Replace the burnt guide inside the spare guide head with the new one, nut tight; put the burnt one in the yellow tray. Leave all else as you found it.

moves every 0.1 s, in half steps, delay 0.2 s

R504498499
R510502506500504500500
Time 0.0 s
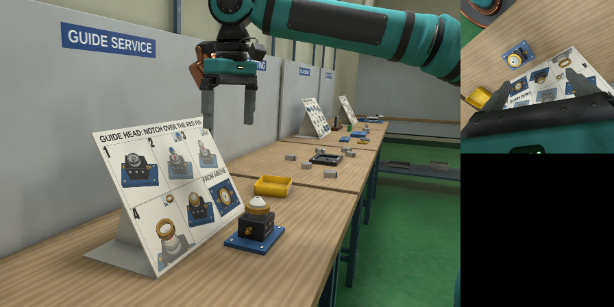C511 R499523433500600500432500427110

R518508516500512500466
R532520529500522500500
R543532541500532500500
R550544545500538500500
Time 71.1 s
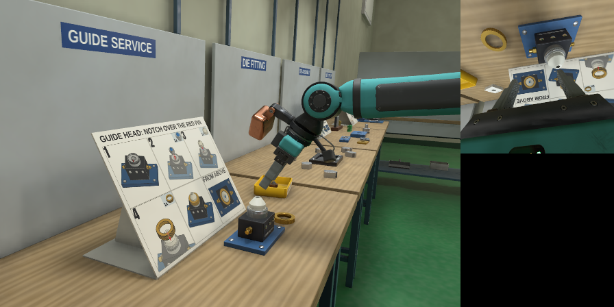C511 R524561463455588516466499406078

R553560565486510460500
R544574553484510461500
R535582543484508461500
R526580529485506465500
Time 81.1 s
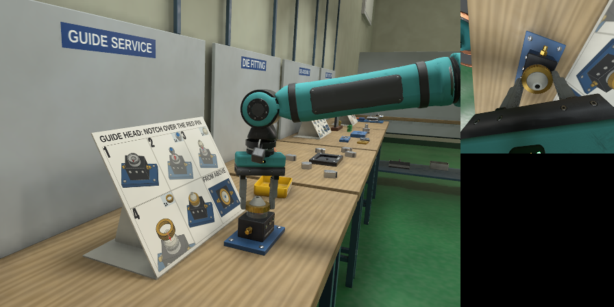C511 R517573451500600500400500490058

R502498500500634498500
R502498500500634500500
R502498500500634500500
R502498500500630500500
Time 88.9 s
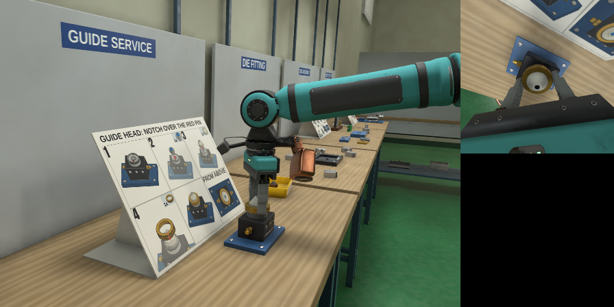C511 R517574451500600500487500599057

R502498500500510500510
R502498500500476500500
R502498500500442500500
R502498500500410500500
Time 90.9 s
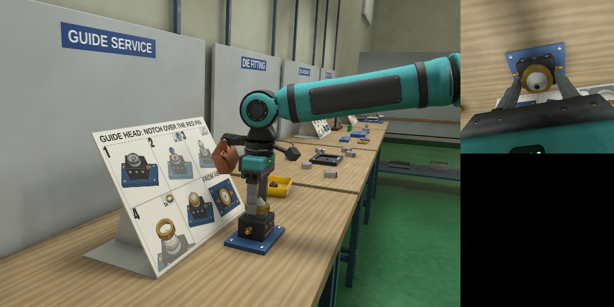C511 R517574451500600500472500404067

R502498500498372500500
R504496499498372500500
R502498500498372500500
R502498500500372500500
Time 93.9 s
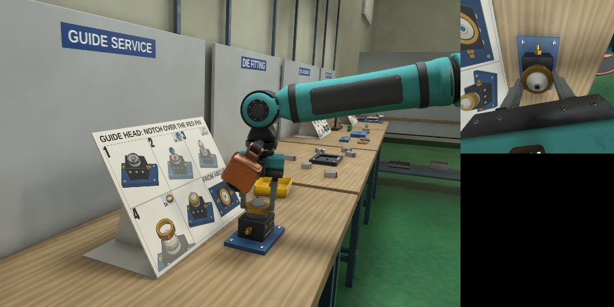C511 R517574451500600500596500471057

R500498500500634500500
R500498500500632500500
R500498500498632500500
R500498500500634500500
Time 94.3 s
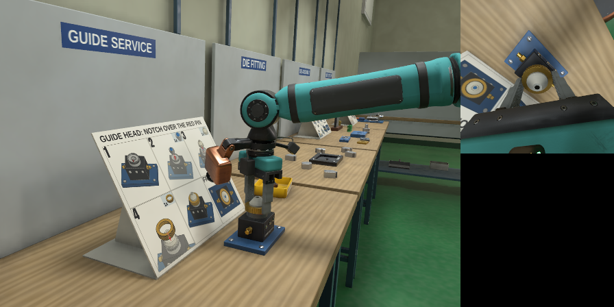C511 R517574451500600500544500410057

R500498500500634500500
R500498500500634500500
R500498500500634500500
R500498500500634500500
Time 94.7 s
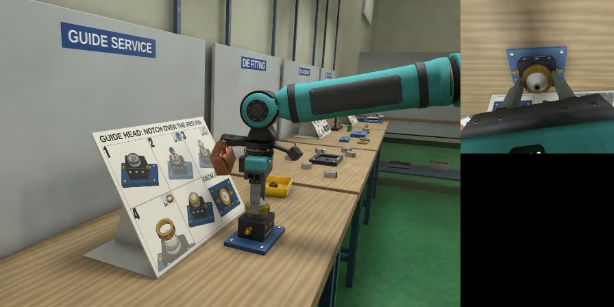C511 R517574451500600500474500403057

R500498500500634502500
R500498500500632502500
R500498500500632500500
R500498500500634500500
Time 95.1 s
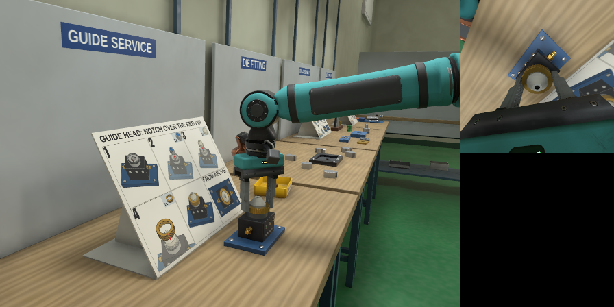C511 R517574451500600500407500463057

R500498500500634500500
R500498500500634500500
R502498500500634500500
R502498500500634500500
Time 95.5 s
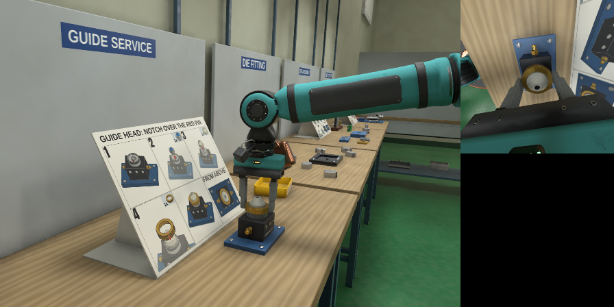C511 R517574451500600500409500542057

R502498500500634500500
R502498500500628500500
R502498500500600500500
R502498500500568500500
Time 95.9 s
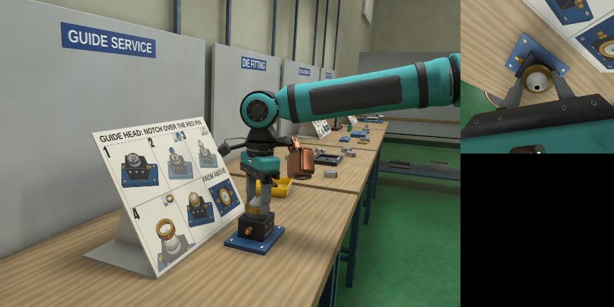C511 R517574451500600500470500595057

R502498500500534500500
R502498500500510500510
R502498500500476500500
R502498500500442500500
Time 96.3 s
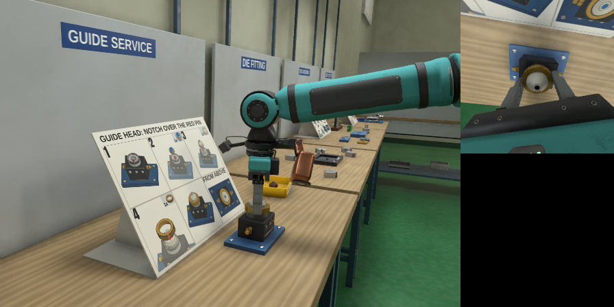C511 R517574451500600500509500600057

R502498500500408500500
R502498500502388500500
R502498500502376500500
R502498500500372500500
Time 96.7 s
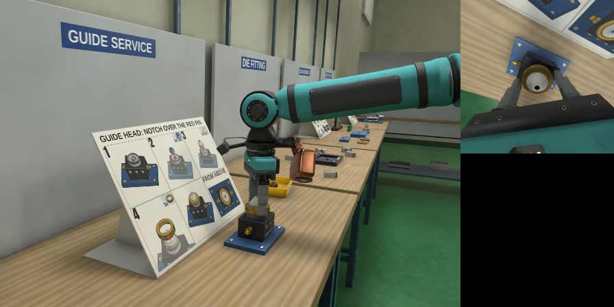C511 R517574451500600499472501596067

R502498500500372500500
R502498500500372500500
R502498500500372502500
R502498500500372502500
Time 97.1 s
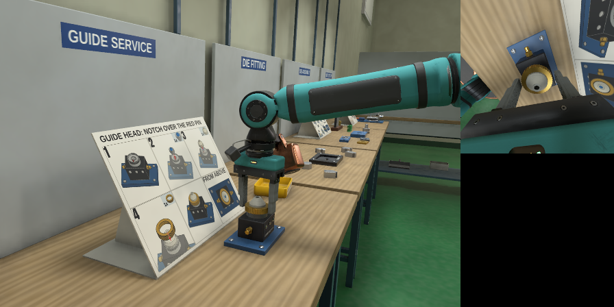C511 R517574451500600500413501549067

R502498500500372502500
R502496500500372500500
R502498500500372500500
R502498500500372500500
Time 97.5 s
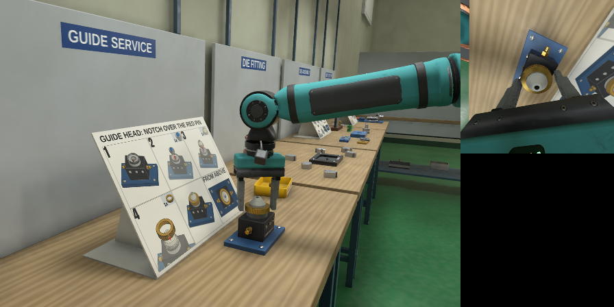C511 R517574451500600500404500472067

R502498500500372502500
R504496499500372502500
R504498499500372500500
R502498500500372500500
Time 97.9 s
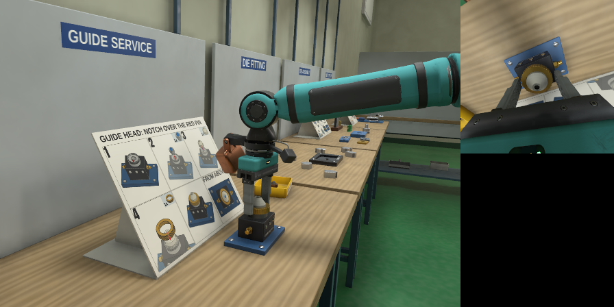C511 R517574451500600500444500417067

R502498500500372500500
R502498500498372500500
R502498500498372500500
R502498500500372500500
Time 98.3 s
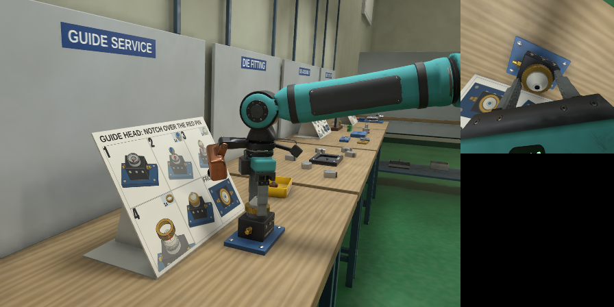C511 R517574451500600501529501404067

R502498500500372500500
R502498500500372500500
R502498500500372500500
R502498500500372500500
